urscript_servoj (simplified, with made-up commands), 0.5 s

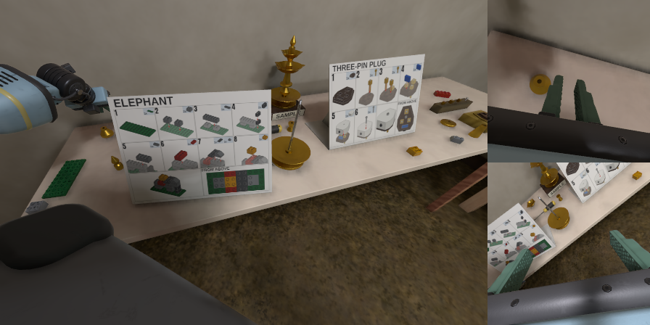R joints 130 59 -43 134 -87 90 66, 413 -197 423, 69 39 -60, 31 -92 -24, 110. L joints 107 83 -80 71 -118 51 42, 537 770 131, 49 47 -73, 69 -72 0, 18. Torso joints 363. Base. Head 26 46. Camera 202 35 485, 63 30 -72, 43 -90 0
right: servoj([2.2638, 1.0315, -0.7491, 2.3334, -1.5165, 1.5739, 1.1492])
right: rq_move(0)
left: servoj([1.8592, 1.4484, -1.3881, 1.2408, -2.0581, 0.8967, 0.7409])
left: rq_move(214)
set_torso([0.363])
set_base([0.000, 0.000, 0.0000])
set_head([0.4494, 0.8008])

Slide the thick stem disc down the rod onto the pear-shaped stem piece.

left: servoj([1.7402, 1.5024, -1.4367, 1.1941, -1.9867, 0.7148, 0.7192])
left: rq_move(106)
set_base([0.000, 0.000, 0.0002])
